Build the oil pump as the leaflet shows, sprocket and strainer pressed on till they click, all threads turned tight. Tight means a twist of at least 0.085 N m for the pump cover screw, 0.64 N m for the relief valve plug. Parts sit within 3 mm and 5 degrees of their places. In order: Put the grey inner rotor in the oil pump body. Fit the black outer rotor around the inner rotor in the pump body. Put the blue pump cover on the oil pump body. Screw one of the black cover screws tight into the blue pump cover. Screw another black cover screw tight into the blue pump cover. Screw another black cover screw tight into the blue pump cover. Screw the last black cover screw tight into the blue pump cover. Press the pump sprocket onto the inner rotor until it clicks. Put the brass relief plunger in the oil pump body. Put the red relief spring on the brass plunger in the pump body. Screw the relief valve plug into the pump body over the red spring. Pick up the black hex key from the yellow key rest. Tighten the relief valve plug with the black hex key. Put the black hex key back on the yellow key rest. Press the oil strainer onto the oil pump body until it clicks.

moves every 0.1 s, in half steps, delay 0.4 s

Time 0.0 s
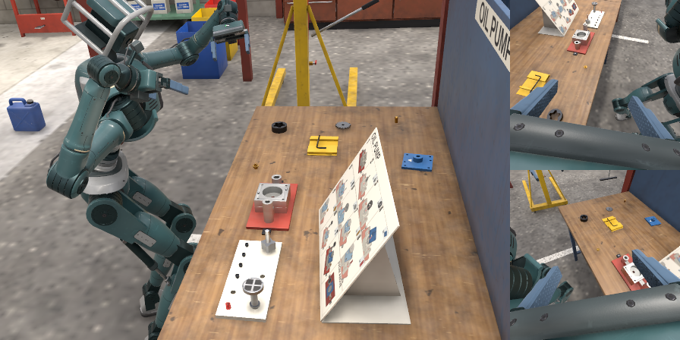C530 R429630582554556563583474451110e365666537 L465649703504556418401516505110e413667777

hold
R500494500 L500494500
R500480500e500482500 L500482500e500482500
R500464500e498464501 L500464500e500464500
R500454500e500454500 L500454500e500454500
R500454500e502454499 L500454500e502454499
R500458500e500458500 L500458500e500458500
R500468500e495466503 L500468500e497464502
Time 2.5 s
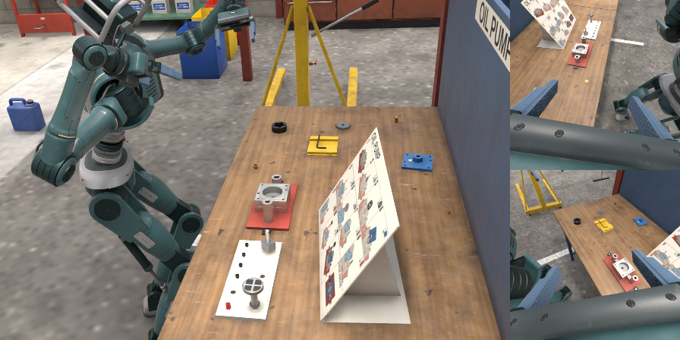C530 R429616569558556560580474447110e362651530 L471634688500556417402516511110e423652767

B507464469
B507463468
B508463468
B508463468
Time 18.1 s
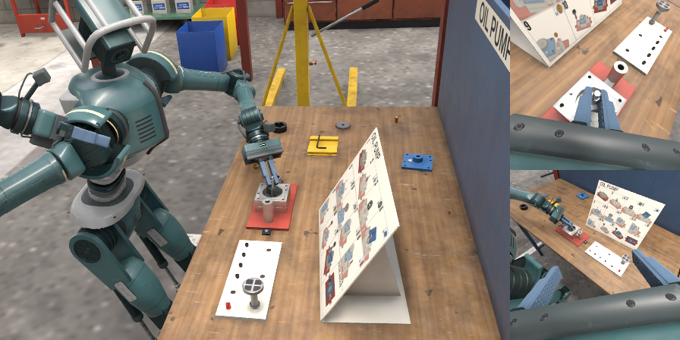C530 R408616490576556535555474421110e331651477 L495702570524564427405499468011e468667684

L500510500
L500510500
L500508500
L500506500
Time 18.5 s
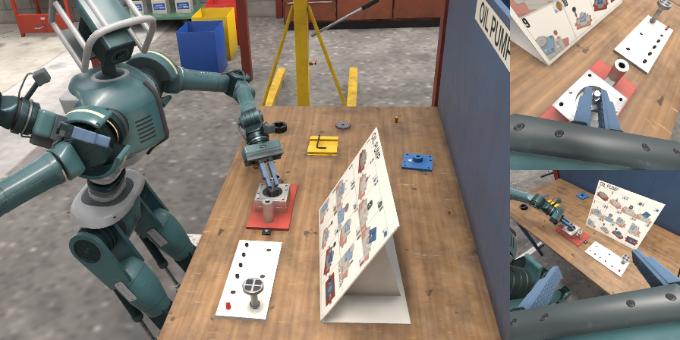C530 R408616490576556535555474421110e331651477 L495703571524564427405499468011e467667684

hold
hold
L500500500498500501512
hold
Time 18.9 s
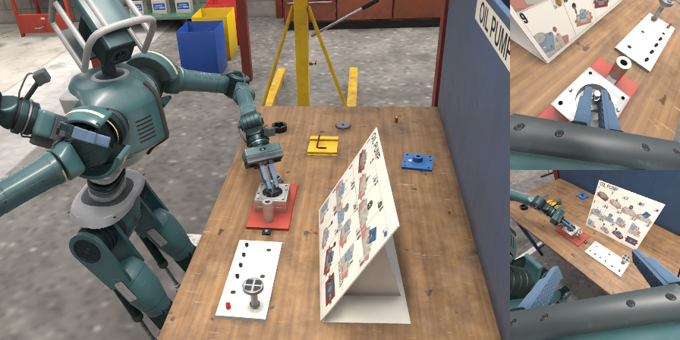C530 R408616490576556535555474421110e331651477 L495706570524564427405499468011e467668684

hold
hold
L500498503
L497480510
L497462519500496500507e497474519
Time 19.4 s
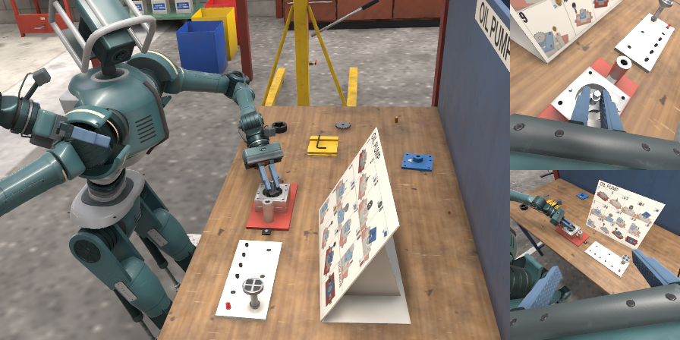C530 R408616490576556535555474421110e331651477 L495706570524564427405499468021e467669684

L500464552502488499500
L504476585503482500507
L505492604501476502500
L508502609501474502507
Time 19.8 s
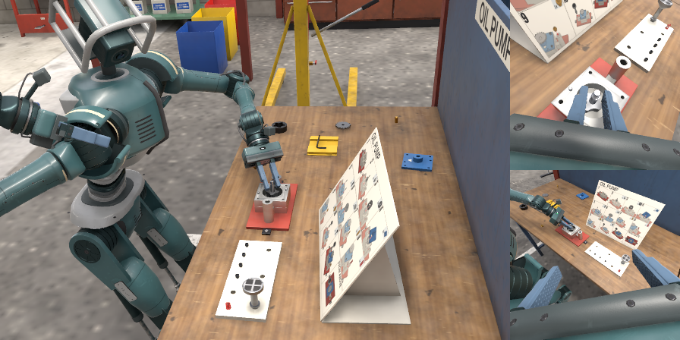C530 R408616490576556535555474421110e331651477 L495704571524564427405499468023e467668685

L509506611503472500500
L508508612503472500507
L508508612501472502500
L509508614502472503507
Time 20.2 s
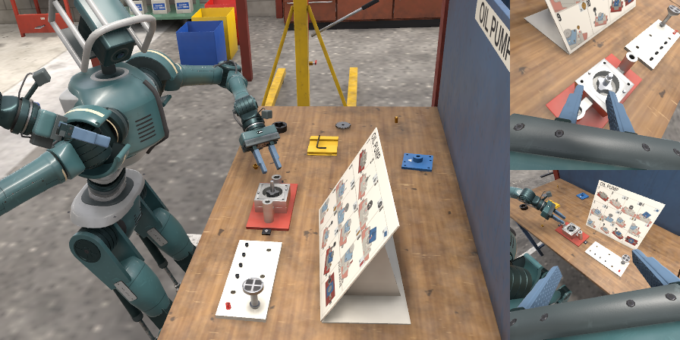C530 R408616490576555535555474421110e331651477 L495698588533565431411499455036e458662698

L508508612504474502500
L506508610503474500507
L509508611501472502500
L508508612502472503506
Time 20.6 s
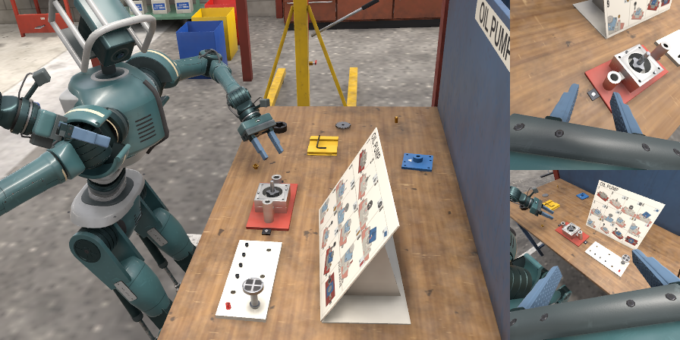C530 R408616490576555535555474421110e331651477 L497700613547566441422499437050e441655713

L508508612502472503500e438458512
L508508612501472502507e440464508
L506508613501472502500e448466502
L504508614501472502506e453470499
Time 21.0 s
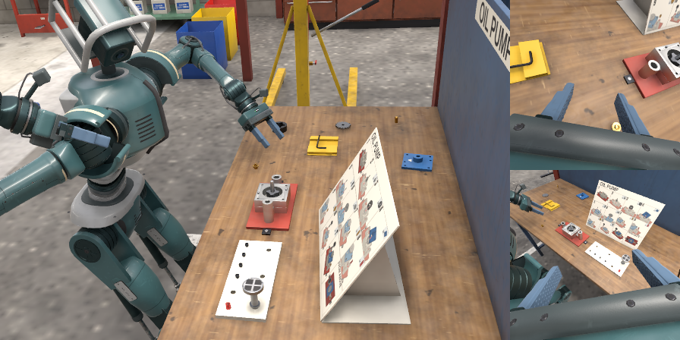C530 R408616490576555535555474421110e331651477 L499701638557567453437499422064e423644721

L506510613502472503500
L508506612502472503505
L506508606501474502500
L503512595501478502504
